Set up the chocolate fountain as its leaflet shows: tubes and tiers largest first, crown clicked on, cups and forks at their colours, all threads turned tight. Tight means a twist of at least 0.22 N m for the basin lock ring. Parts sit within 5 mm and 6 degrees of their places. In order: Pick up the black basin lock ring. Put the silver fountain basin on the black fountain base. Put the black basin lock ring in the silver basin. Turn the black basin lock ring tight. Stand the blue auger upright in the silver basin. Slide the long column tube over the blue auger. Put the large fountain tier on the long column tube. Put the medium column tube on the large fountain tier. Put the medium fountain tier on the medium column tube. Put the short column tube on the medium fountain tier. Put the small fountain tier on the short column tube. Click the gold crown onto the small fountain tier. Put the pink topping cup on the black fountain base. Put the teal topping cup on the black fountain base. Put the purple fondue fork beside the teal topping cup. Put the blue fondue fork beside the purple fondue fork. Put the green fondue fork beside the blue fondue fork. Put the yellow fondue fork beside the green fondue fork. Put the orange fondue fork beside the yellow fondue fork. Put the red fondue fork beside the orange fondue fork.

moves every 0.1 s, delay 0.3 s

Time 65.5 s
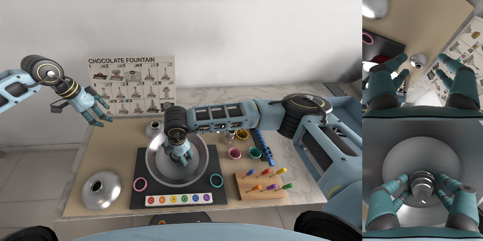C554 R497636306500600500585500447056t519464631i519536631m481536631r481465631e572569302 L425609336523597512454500589058t519538631i519463631m481463631r481537631e378557261 E497554

R501500499500427500500
R501500499500429500500
R501499499500436501500
R501499499500446501500
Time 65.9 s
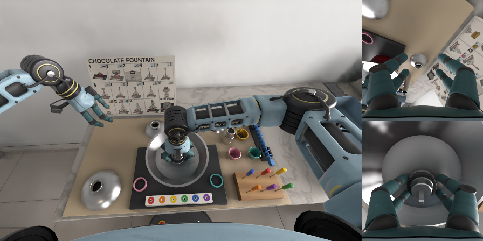C554 R497636306500600500596500528056t519464631i519536631m481536631r481465631e571566303 L425609336523597512454500589058t519538631i519463631m481463631r481537631e378557261 E497554

R501499499500459500500
R501499500501471500500
R501499500500483500500
R501500499
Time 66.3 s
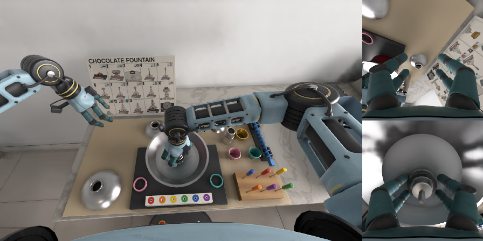C554 R497636306500600500559500581056t519464631i519536631m481536631r481465631e571563304 L425609336523597512454500589058t519538631i519463631m481463631r481537631e378557261 E497554

hold
hold
hold
Rt500507500i500493500m500493500r500507500
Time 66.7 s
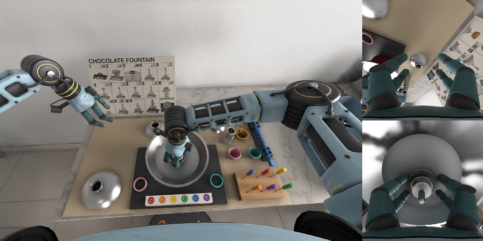C554 R497636306500600500546500589056t519464631i519536631m481536631r481465631e571563304 L425609336523597512454500589058t519538631i519463631m481463631r481537631e378557261 E497554

Rt500502500i500497500m500497500r500503500
Rt500507499i500489499m500489499r500511499
Rt500512497i500482496m500482496r500518496
R501499500501502500500t500515496i500477494m500478494r500523494
R501499500501511500500i500479494
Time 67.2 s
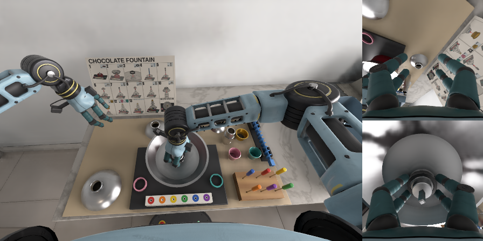C554 R497636306500600500546500589048t519467631i519532631m481531631r481468631e571563304 L425609336523597512454500589058t519538631i519463631m481463631r481537631e378557261 E497554

R501499500500524500500
R501499500500541500500e500501500
R501499500500551500500
R501499500501546500500
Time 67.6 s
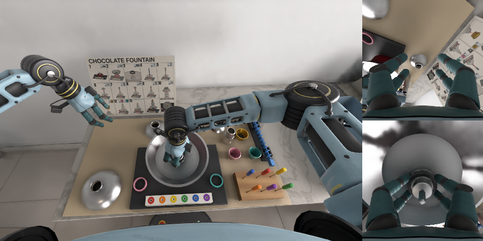C554 R497636306500600500556500583044t519469630i519529631m481528630r481470631e571563304 L425609336523597512454500589058t519538631i519463631m481463631r481537631e378557261 E497554

R501499500501536500500
R502499500501527501500
R502499500500523501500
R502499500500522500500
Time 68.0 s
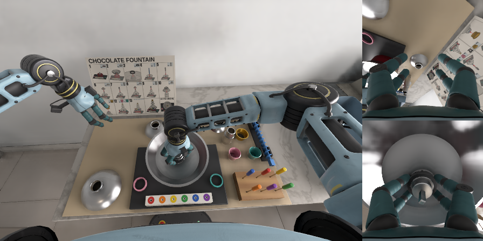C554 R496635306500600500589500545044t519469630i519529631m481528630r481470631e571564304 L425609336523597512454500589058t519538631i519463631m481463631r481537631e378557261 E497554

R501499500500522500500
R501499500500522500500
R502499501500521500500
R502499501500521500500
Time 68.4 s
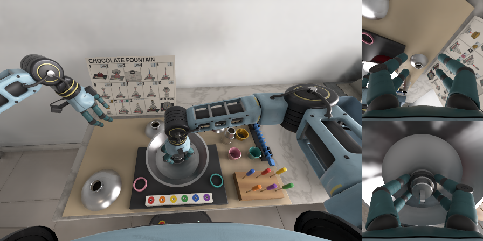C554 R497636306500600500598500521044t519469630i519529631m481528630r481470631e572565304 L426609336523597512454500589058t519538631i519463631m481463631r481537631e378557261 E497554

R502499501501521500500
R502499501501521500500
R502499501501521500500
R502499501500521500500
